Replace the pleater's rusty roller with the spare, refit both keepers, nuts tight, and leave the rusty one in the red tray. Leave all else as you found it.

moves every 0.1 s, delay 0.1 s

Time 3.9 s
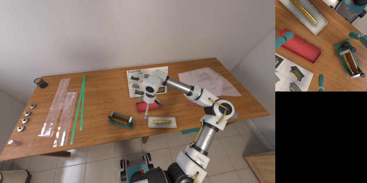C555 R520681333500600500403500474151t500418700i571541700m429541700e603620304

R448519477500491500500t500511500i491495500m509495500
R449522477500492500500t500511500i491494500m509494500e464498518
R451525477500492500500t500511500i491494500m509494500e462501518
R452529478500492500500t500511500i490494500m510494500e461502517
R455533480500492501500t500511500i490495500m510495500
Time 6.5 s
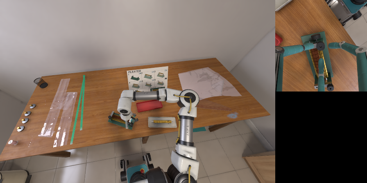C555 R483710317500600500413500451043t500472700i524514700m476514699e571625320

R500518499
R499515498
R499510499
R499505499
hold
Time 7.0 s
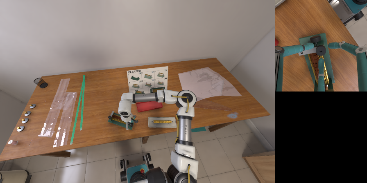C555 R483717317500600500413500451043t500472700i524514700m476514699e570629322

hold
hold
Rt500503500i497499500m502499500
Rt500508500i492496500m507496500
Rt500512500i489494500m510494500
Rt500512500i490494500m510494500
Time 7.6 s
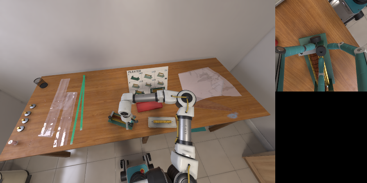C555 R484718317500600500413500451028t500480700i517510700m482511699e570629322

Rt500503499i496498499m503498499
Rt500512495i485491493m513492494
Rt500521490i473484486m525485487
Rt500526489i468481483m530483485
R499498498500498500500t500518494i477486490m520489492
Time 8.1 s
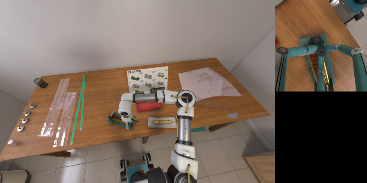C555 R484718317501600500413500451019t500484698i514509699m486507698e570629322

R499498498500491500500t500516495m519490493
R499498498500481500500i478486490
R499498498500462500500m520491492e503505501
R499498499500446500500
R499498499500434500500i480484490m521492492
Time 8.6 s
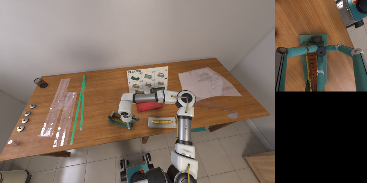C555 R484718317500600500436500423020t500484698i513509699m485507698e570630322

R499498499501430500500
R499498499501428500500
R499498499501427500500e504511502
R499498499500427500500t500519493i476482488m525490490
R499498499500427500500t500516494i478483489m522492491
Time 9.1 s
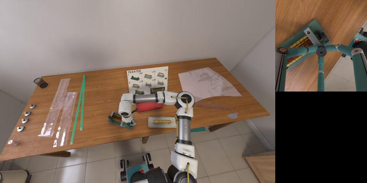C555 R483718317500600500532500405020t500484698i514509699m486508698e571635323

R499498499500428500500t500518493i476482488m525490490
R499498499500428500500t500515495i479483490m521492492e504511502
R500498499500428500500
R499498499501427500500
R499498499501427500500m522492492e503508501
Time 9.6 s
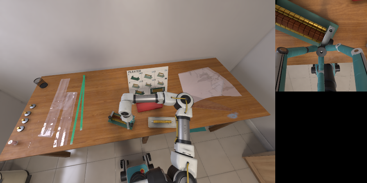C555 R484718317500600500598500479020t500484698i514509699m486508698e572640324

R499498499500427500500t500518494i476481488m525490490
R499498500500427500500t500520493i473479486m528489488
R499498500500427500500t500523491i470478483m532487485
R499498500500428501500e503506500
R499498500500428500500m532487486
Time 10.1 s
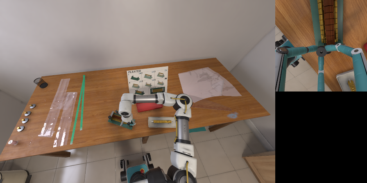C555 R484718317500600500567500574019t500484698i514509698m486508698e572643325

R499497500500428500500i470478484
R498498500500427500500
R498498499500427500500
R498498499500427500500
R498497499500427500500e501506501
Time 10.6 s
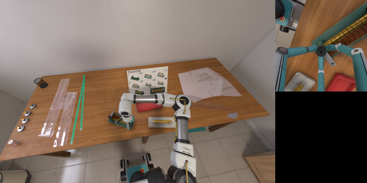C555 R484718317500600500480501598019t500484698i514508699m487508698e571646325

R498497499500431500500
R498498499500450500500
Rm531489486
hold
hold
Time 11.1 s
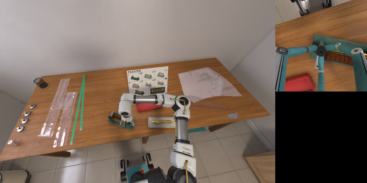C555 R484718317501600500419501559019t500484698i514508699m487508698e571647325

hold
hold
R498498498500502500500t500512496i484489493m516494494
R498498498500504500500t500499500i500500501m500500501
R498498498500509500500i501500500m499500500
R498498498500517500500t500499500i501501500m499501500
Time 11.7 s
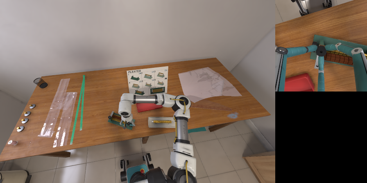C555 R484717317500600500421501561023t500481698i516509699m485508699e571647325

R499498498500535500500t500499499i501501499m499501499e503497499
R499499499500552500500t500499500i502501500m499501500
R499499499500565500500t500498500i503501500m498501500
R500499499500570500500t500499500i502501500m499501500e504494498
R500499499500572500500
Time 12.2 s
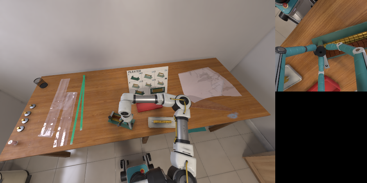C555 R483717317500600500469501595028t500479698i518510699m483510699e571646325

R500499499500572500500i501501500m499500500
R500499498500573500500t500498501i502501501m498501501e505492498
R499499499500573500500i502501501m497501501
R499499499500573500500t500497501
R499499499500572500500i501501500m498501500
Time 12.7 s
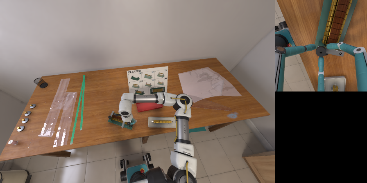C555 R483718317500600499574501567033t500477699i521511700m480511699e572643325

R500499499500572500500
R499499499500572500500e502491498
R499499498500573500500
R499499498500573500500
R499499499500573500500
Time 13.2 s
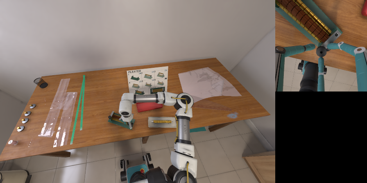C555 R484718317499600500596501470035t500476699i521512700m479512699e572639324

R499499499500573500500
R499499499500572499500e499490498
R499499499500572499500
R499499499500572499500
R499499499500573500500e501488497
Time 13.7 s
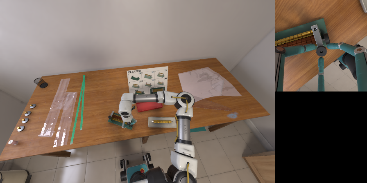C555 R483718318500600500523500403035t500476699i521512700m479512699e571635324

R499499499500573500500
R500499498500573500500
R499499498500572500500
R500499499500569500500
R499499499500549500500
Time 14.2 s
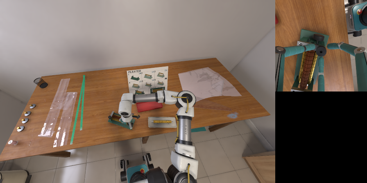C555 R484718317500600500428500430035t500476699i521512700m479512699e571630322

R499499499500527500500
hold
R499499499500503500500
hold
hold
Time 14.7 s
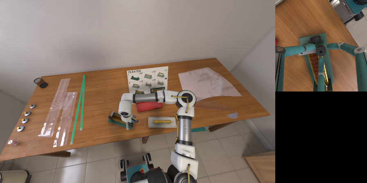C555 R483718317500600500414500450035t500476699i521512700m479512699e570629322

hold
R500499499500498500500t500505500i495497500m504498500
R500499499500496500500t500510500i490494500m509495500
R500499499500491500500t500501500i497498499m503498500
R499499499500483500500t500509497i487493495m513492496
R499499499500466500500t500518493i476486489m522487490e502505501
R499499499501448500500t500514495i481488492m518490492
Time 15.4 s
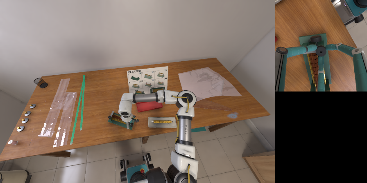C555 R484718317500600500421500439022t500482698i515510699m486508699e571630322

R499498499501435500500t500515495i480486492m519490492
R499498499501430500500t500516495i479485491m520488491
R499498499500428500500
R499498499500428500500e503510502
R499498499500427500500t500517494i477484489m522487490
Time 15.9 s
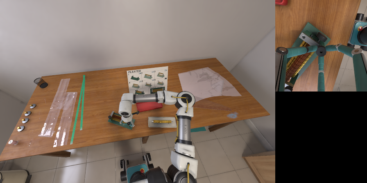C555 R484718317500600500491500400020t500484698i514510699m486508698e571634323

R499498499501427500500t500520493i474482487m525485488
R499498499501427500500t500522491i471480485m529484486
R499498499501428500500t500519493i475481488m525485488
R499498499500428500500t500522492i472479485m528483486e503508501
R499498499500428500500t500523491i470478484m530482485
